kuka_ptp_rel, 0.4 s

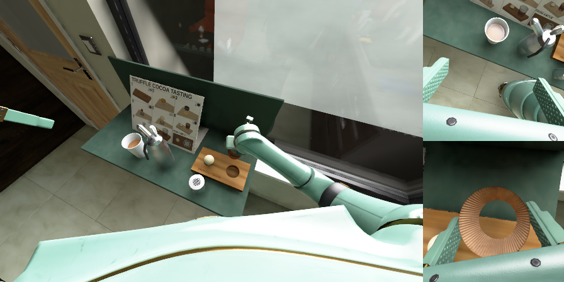R joints 22 26 -45 115 48 -115 -83, 427 -156 131, 46 -7 -89, -17 -99 -1, 81. L joints -4 82 32 126 -123 109 -22, 367 395 427, 42 -16 -90, -35 -94 1, 110. Torso joints 495. Base. Head -6 55. Camera 97 -7 661, 57 -6 -82, -10 -99 0

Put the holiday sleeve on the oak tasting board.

R: PTP_REL {A1 -13.14, A2 -5.07, A3 -4.36, A4 9.12, A5 -9.02, A6 -12.74, A7 17.15}
R: GRIP(76.6)
L: PTP_REL {A1 0.01, A2 0.05, A3 -0.06, A4 -0.03, A5 0.05, A6 -0.08, A7 0.04}
